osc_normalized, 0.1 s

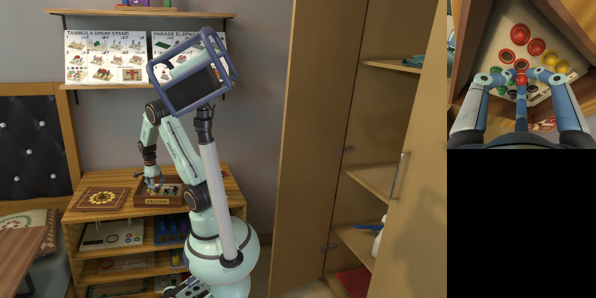R 165 -407 59, -10 -5 -99, -8 -100 6, 17, tips 0 -17 146, 15 8 146, -14 9 145. Base. Camera 86 1085 858, -18 -91 -36, -98 19 1

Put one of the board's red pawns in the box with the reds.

[0.000, 0.002, -0.007, 0.000, 0.000, 0.000, 0.97, 0.000, 0.000, 0.000, 0.000, 0.000, 0.000, 0.000, 0.000, 0.000, 0.000, 0.000, 0.000]
